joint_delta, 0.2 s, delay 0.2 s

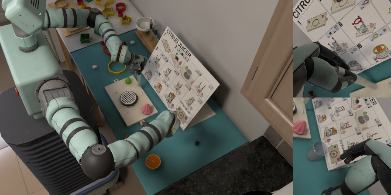R joints -11 106 -2 113 132 -40 -25, 393 -398 992, 0 1 -100, 76 65 0, 65, tips 12 0 104, 17 78 106, 4 78 105. L joints 76 16 -70 100 90 -138 158, 440 -48 959, 0 1 -100, -96 -29 0, 9, tips 13 -29 104, 18 -51 105, 3 -50 104. Torso joints 283. Base. Camera 33 -878 1999, 28 52 -81, 88 -48 -1

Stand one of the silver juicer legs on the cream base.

R494503506501502503499499t500500500m500501501 L543439458422504539539491t501491497i500507498m500503499 B500500500
